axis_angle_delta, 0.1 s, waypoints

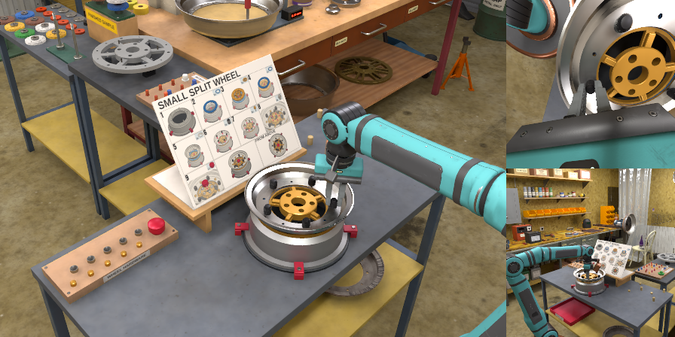R 443 63 107, 0 0 -100, 59 81 0, 17. Base. Camera -378 736 986, 70 -38 -60, -46 -89 2

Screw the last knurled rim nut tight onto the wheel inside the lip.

position: 0.0 0.0 0.1; rotation: 0.00 0.00 -1.00 25.5; gripper: 1.1
base: 0.0 0.0 0.0
